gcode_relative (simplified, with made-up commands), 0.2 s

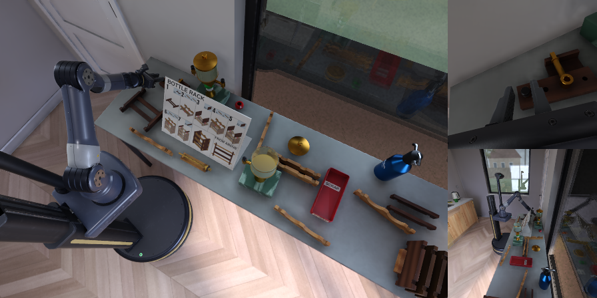R 625 299 878, 78 2 -62, 3 -100 1, 28. Base. Camera 260 -579 1934, 25 29 -92, 68 -73 -4

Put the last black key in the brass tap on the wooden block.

G91 G1 X-0.2 Y-0.7 Z-0.4
